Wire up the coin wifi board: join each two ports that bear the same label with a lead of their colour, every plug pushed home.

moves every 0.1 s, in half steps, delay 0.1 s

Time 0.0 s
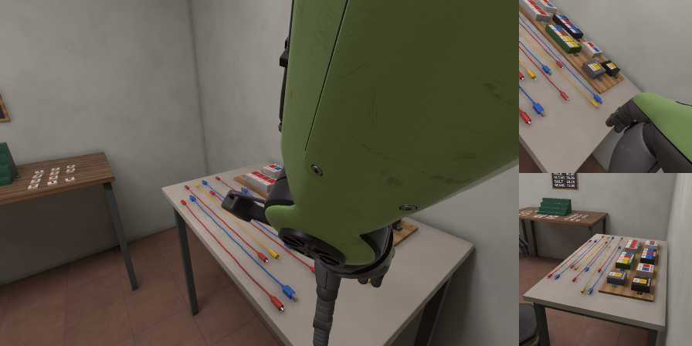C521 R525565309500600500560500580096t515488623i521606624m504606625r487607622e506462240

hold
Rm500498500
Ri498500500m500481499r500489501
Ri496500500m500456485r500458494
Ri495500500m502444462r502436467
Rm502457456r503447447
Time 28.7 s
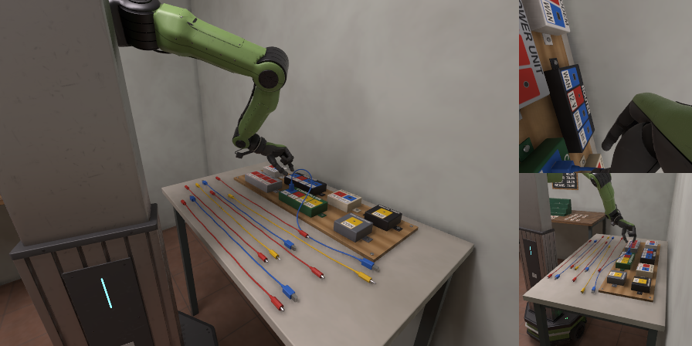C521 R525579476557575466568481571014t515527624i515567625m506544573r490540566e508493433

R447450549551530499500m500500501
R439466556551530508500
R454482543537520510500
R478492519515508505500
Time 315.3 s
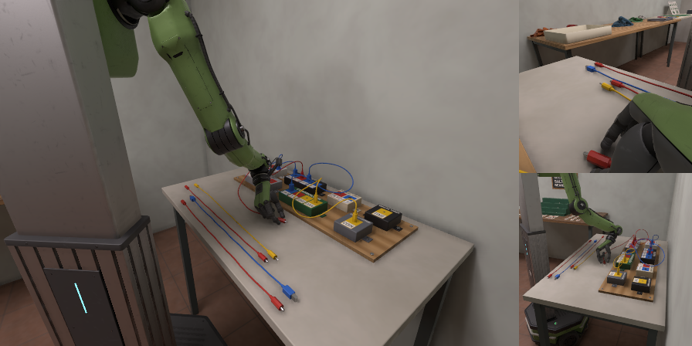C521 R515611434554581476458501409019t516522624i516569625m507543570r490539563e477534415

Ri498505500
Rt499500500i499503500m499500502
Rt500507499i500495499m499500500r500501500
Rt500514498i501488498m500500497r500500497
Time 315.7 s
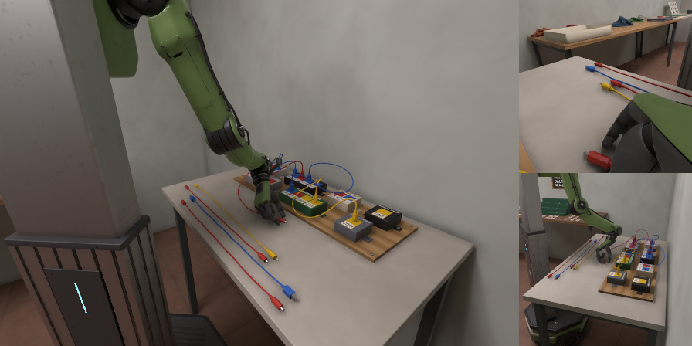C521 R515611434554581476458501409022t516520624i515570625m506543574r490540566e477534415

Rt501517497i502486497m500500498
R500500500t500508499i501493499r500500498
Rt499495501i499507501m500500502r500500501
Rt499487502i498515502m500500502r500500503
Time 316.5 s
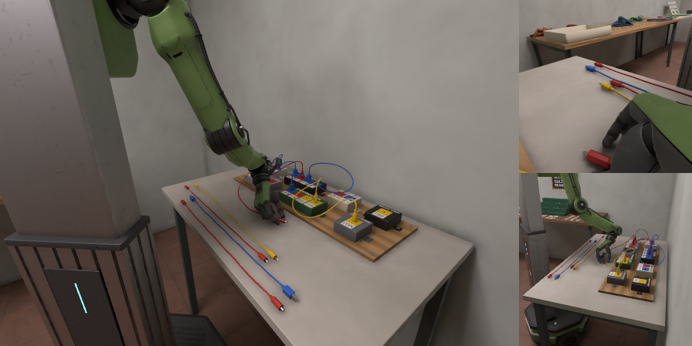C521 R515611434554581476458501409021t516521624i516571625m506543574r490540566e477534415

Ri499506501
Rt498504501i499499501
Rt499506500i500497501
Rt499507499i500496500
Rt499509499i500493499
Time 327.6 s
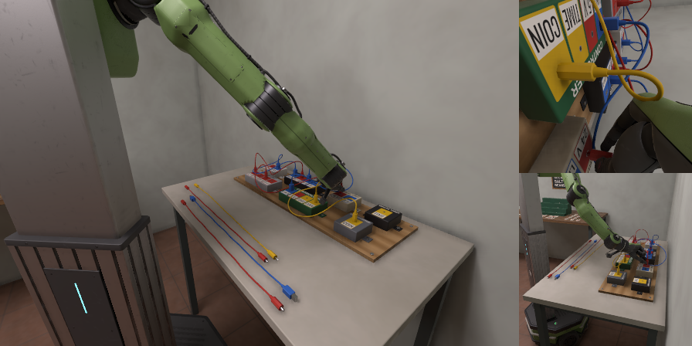C521 R574595459571560536458496591002t514538623i515567627m507544564r490538558e506514397

R502474510492500503500t501490501i500503499r500501504
R498478510492500503500i500500499m500500507r500501505
R497486507t500495501i500497500r500501505
R497494503499500502500t500497500r500502504
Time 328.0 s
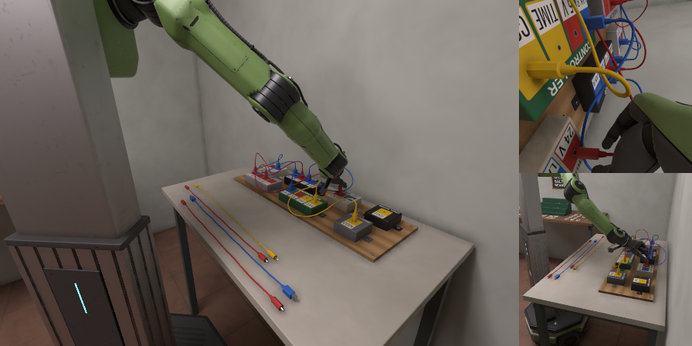C521 R574591460570563533458500591012t515529624i515570626m507543569r490538562e509510393

Rm500500504
Rm499500504
Ri500499499m499501505
hold
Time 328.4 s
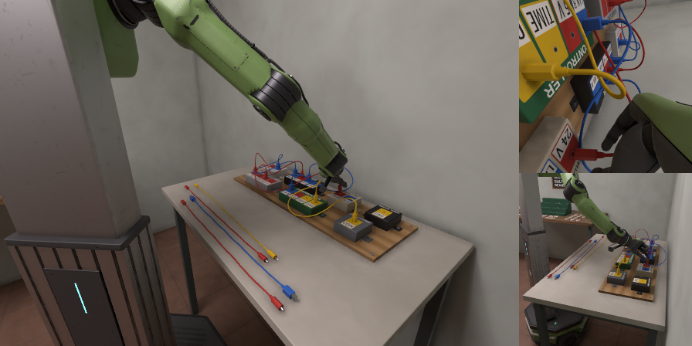C521 R573591460570564533458500591013t515527624i515567626m506543575r490540566e509509392

hold
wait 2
R499500502t500504500i500496500m500500499
R498502505500502500500m500499498
R496504509t500504500i500496500
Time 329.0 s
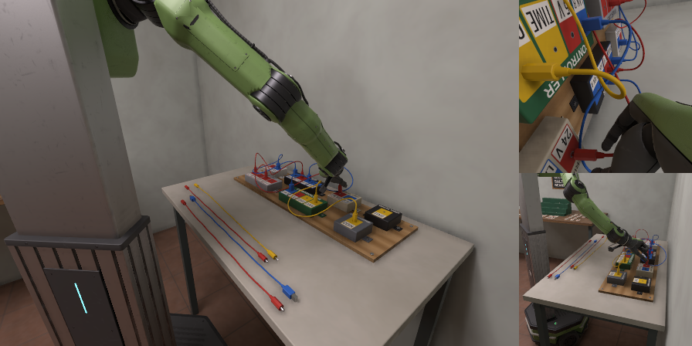C521 R573591461570564533458499591011t515529624i515565625m506544576r490540566e509509392

R495504511500502500500t500504500i500496500
R497502507500502500500t500504500i500496500
Rt500504500i500495500
R498500499t500502500i500495500
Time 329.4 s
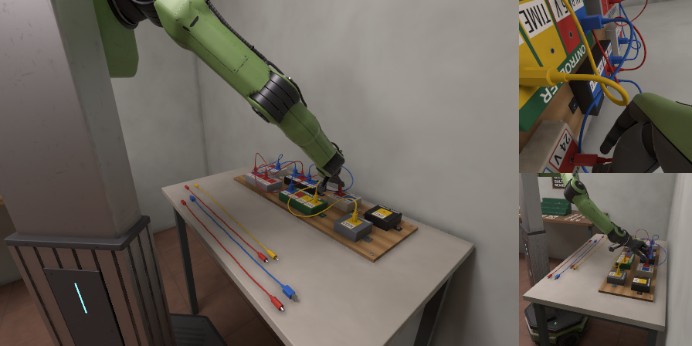C521 R573592462570564532459500591005t515533624i515561625m506543574r490540566e509510393

Rt500499500i500495500
Ri501495500
R500500500i501495500
Ri501495500
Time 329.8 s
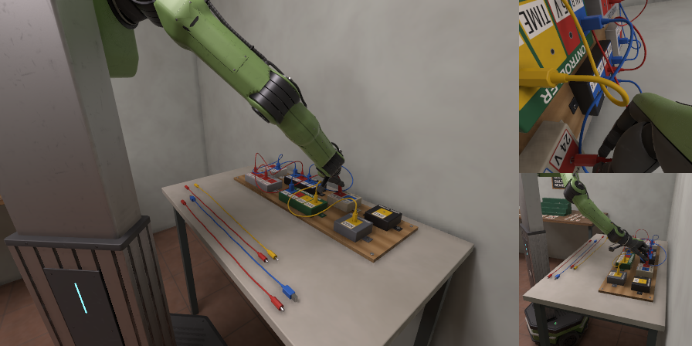C521 R573592462570564532459499591002t514533624i516556626m506543574r490540566e509510393

Rt501505499i500496498
R502500496t501511497i501491496m500500498r500500498
R503502493t501510498i501492497m501500497r500500497
R504504491t501509498
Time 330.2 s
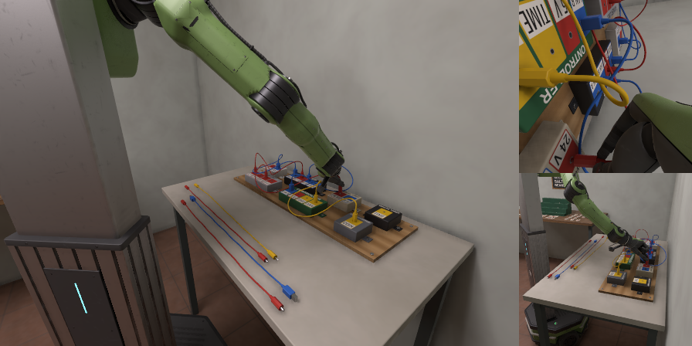C521 R573592462570564532459499591000t514535624i516553625m506543573r490540565e509510393

R504506491500502500500t502509498i502490497m500500497r500500497
R504508491m500500497r500500497
R504510491t501507498i501491497m500500497
R503512493498502499500m500500497r500501498
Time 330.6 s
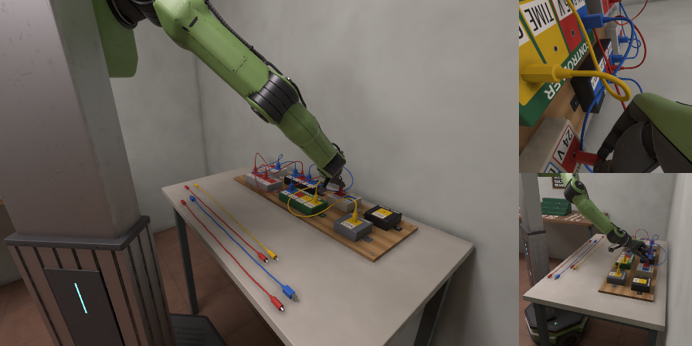C521 R574592461571563532460499592000t515536624i516554626m506543569r490540561e508511394

Rm500501498
Rm500501500r500501500
Rr500500501
hold
R500510491
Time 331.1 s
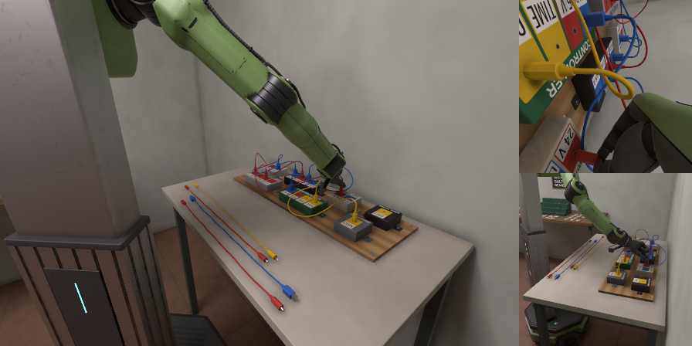C521 R574592461571563531460499592000t514536624i516554626m506544568r490541560e508511394

R499512488
R499514488
R499516488
R499516488499502502500
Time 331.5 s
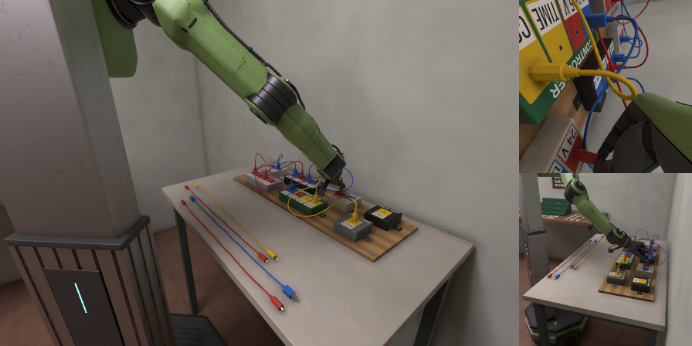C521 R574593460571563532460499592000t515536624i516554626m506544568r490541561e508511394

hold
R501514487
hold
hold
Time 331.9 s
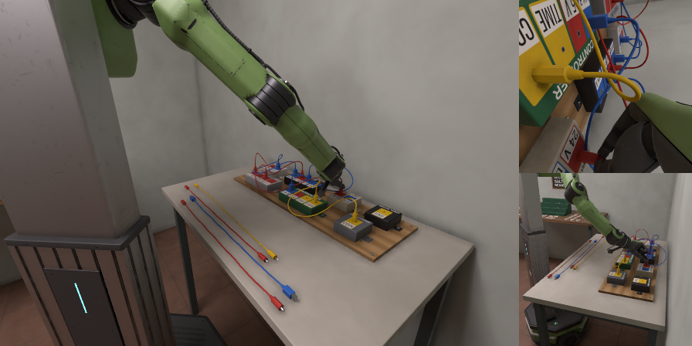C521 R573593460571563532460498592000t514537624i516555626m506544568r490541561e508512394

R502502496497498501500
R501494503500496500500t501504499i501492498m500499501r500500501
R502492505500496500500t500498500i500501499m500499504r500499503
R500490504t500492500i499510499m500500505r500499505
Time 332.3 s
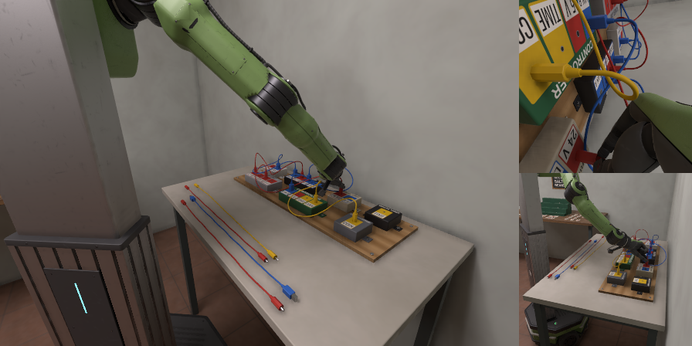C521 R574593460570563533458498591000t516536624i516555626m507543569r490541562e508511394

R496484500498494499500t499491500i499512499m500500505
R491480496500490500500i499512499
R488474492499484502500i500506500r500500501
R487468490496480500500i499502500
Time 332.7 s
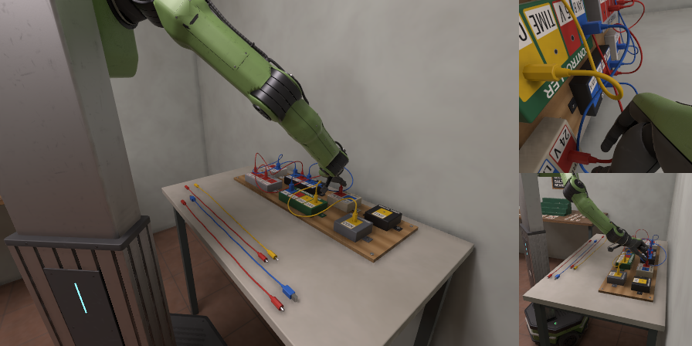C521 R572589460568563538452499588013t515528624i515567625m507543574r490540566e511507390

R484466491477478487500
R483466494460478473500i500499500
R478468499454480461500
R476470500453484459500
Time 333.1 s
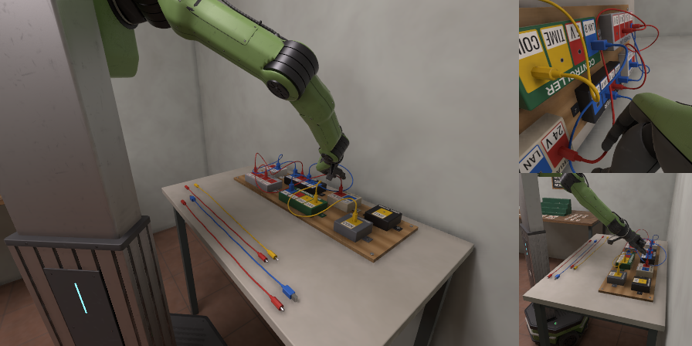C521 R569583459571562535442523578013t515527624i515567625m507543574r490540566e516497386

R471472496454486455500
R463474490454484455500
R444480479454480455500
R426486469454478457500
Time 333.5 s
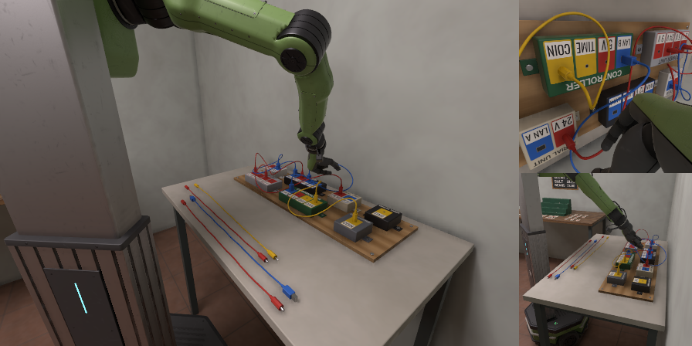C521 R563577457585546526448564557013t515527624i515566625m507543574r490540566e522484385

R406494455451474462500
R395502446449472468500
R393512440448472474500
R397520442445474481500
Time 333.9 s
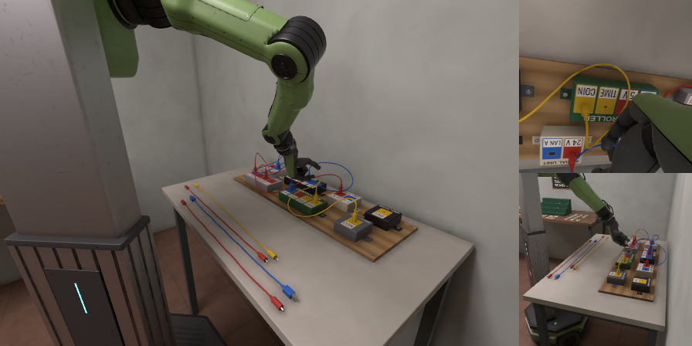C521 R540576446590532530462592514013t515527624i515566625m507543574r490540566e515492376

R410532446440476488500
R423542452433478494500
R438550458429480501500
R449554462426482508500
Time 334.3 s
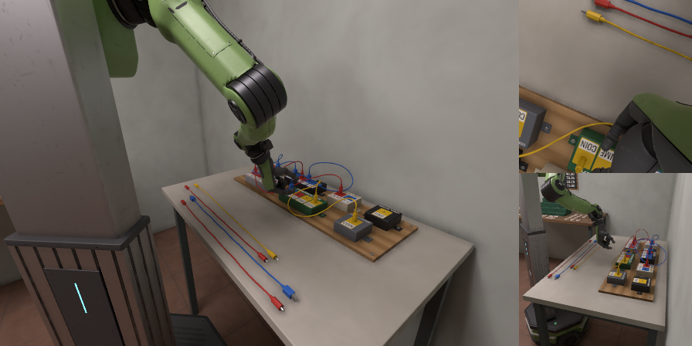C521 R524584435587541528469588465013t515527624i515566625m507543574r490540566e494513370

R459554464425486514500
R463550466427488520500
R465546466429488525500
R468538470437488528500
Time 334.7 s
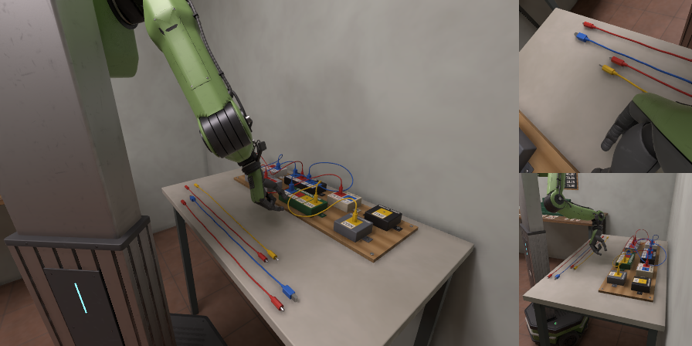C521 R515596427577563508465553423013t515527624i515566625m507543574r490540566e481527380

R478522481460492519500
R492508494485498509500
hold
hold
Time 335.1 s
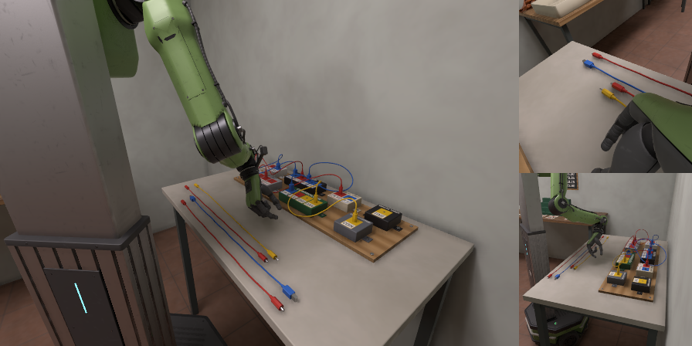C521 R512599424571570499464535414013t515527624i515566625m507543574r490540566e478530384

B500500498
B500500490
B500500473
B500500455
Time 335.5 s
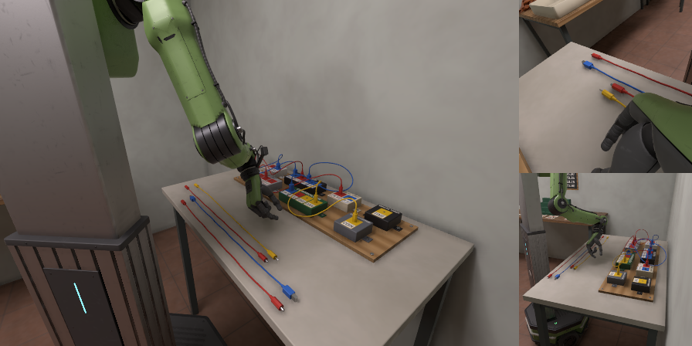C521 R513599421571570496461535415013t515527624i515566625m507543574r490540566e477530382

R500500496 B500500442
B500500437
B500500439
B500500449
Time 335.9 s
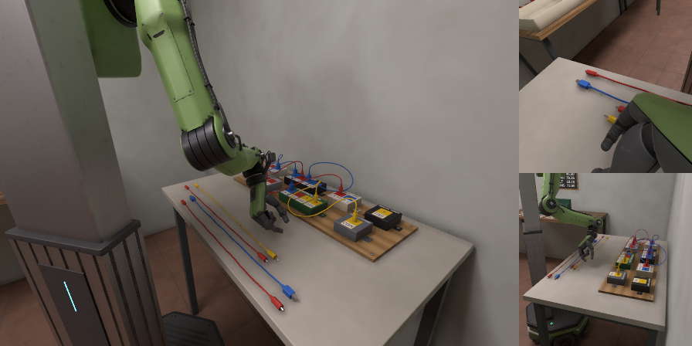C521 R515599400570570484446536423013t515527624i515566625m507543574r490540566e474530369

B500500464
B500500482
R501498503
hold
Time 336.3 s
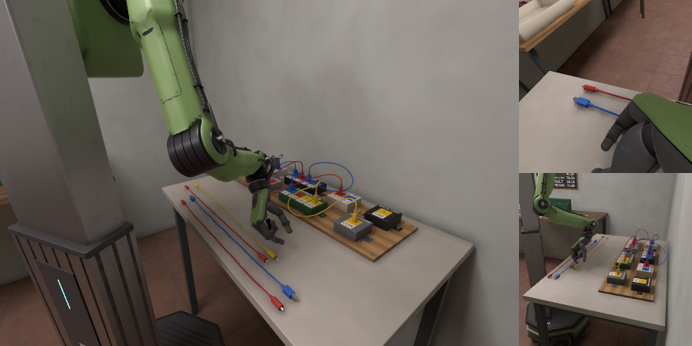C521 R515599392568570479441536427013t515527624i515566625m507543574r490540566e471530364

hold
hold
hold
R481484509498500504500
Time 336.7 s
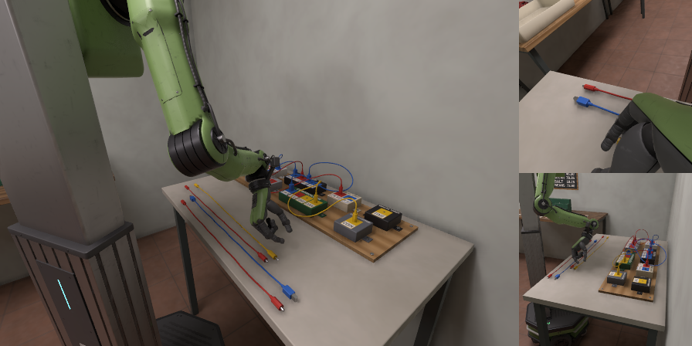C521 R515599393568570479441536427013t515527624i515566625m507543574r490540566e472530364

R463474518497502507500
R462488520491500516500
R474514514483500523500
R489538510476500529500
